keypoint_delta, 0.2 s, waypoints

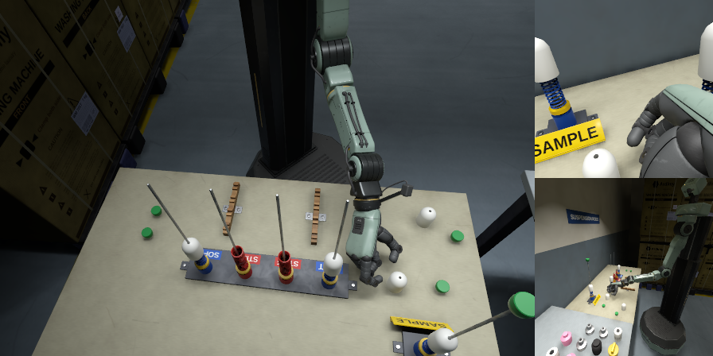R 229 838 270, 51 73 -45, -67 0 -74, 28, tips 22 24 129, 22 89 130, 8 53 89, -13 48 79. Base. Camera 888, -7 83 56, 100 8 0

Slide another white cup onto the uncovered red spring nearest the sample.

R513514487503500503497500496t499501500i500500500m500500500r500500500 B500500500
